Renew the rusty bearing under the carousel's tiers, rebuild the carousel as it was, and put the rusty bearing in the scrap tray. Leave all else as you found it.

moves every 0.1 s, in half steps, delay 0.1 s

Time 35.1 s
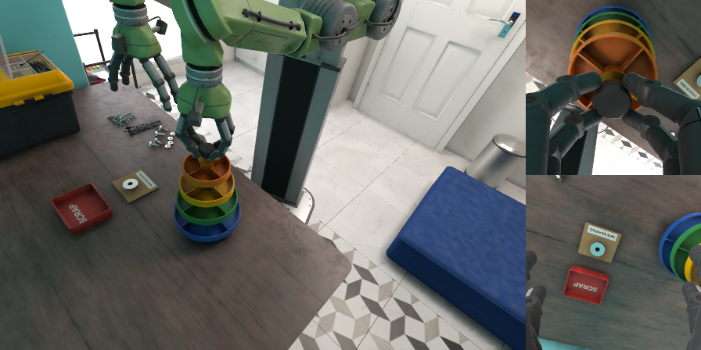C544 R442587401500600500591500460126t518426647i518574647m482574647r482426647e476549466 L481595366500600500400500509017t518515647i518482647m482484647r482514647e539543416

L503498501500406500500t500490496i500512495m500513494r500488494
L503498501500398500500t500482491i500523489m500525488r500476488
L503498503500398500500t500477488i500530484m500531483r500470483
L503496501500396500500m500527486r500474486
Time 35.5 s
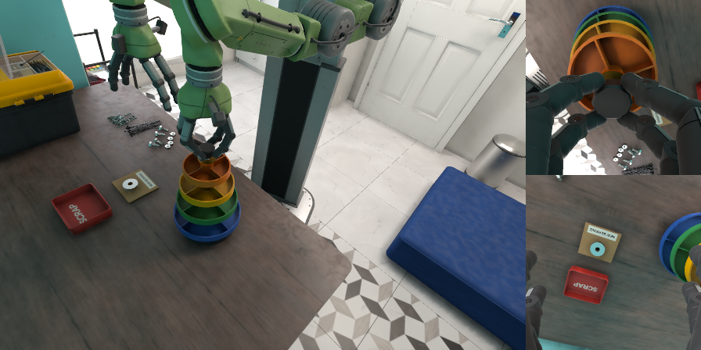C544 R442587401500600500591500460126t518426647i518574647m482574647r482426647e476549466 L481595366500600501417500444011t519512646i518485646m482489645r482509645e539547416

L503496501500398500500
L503496503500398500500i500529484
L503496503500398500500i500529485m500527485r500474485
L503496503499398498500
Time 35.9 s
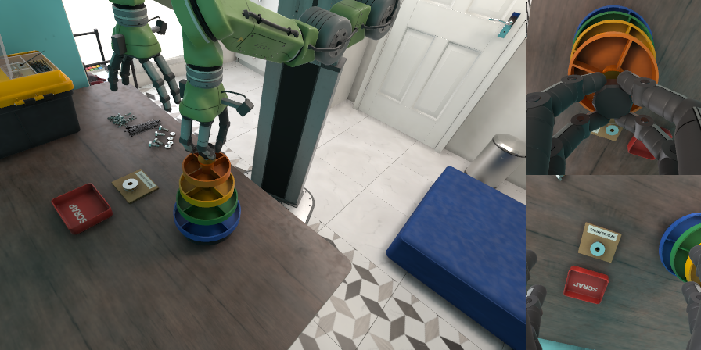C544 R442587401500600500591500460126t518426647i518574647m482574647r482426647e476549466 L481595366500600500479500402008t520510645i518486645m482490645r482509645e539550415

L503496503502396499500
L503496503500396500500
L502496504500398500500
L502496504500398500500
